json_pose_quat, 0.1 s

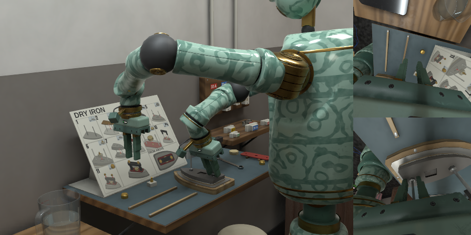R 333 60 53, -13 -37 -92, 96 -29 -2, 23. L 496 282 152, -1 0 -100, 98 -18 -1, 24. Base. Camera -249 1285 525, 49 -84 -21, -87 -50 -3
{"right": {"position": [0.333, 0.060, 0.053], "rotation": [0.110, 0.787, 0.584, -0.164], "gripper": 0.023}, "left": {"position": [0.496, 0.282, 0.152], "rotation": [0.001, -0.768, -0.640, 0.003], "gripper": 0.024}, "base": [0.000, 0.000, 0.000]}

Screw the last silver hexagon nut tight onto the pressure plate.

{"right": {"position": [0.333, 0.059, 0.052], "rotation": [0.148, 0.619, 0.761, -0.127]}, "left": {"rotation": [0.000, -0.769, -0.639, 0.003]}}
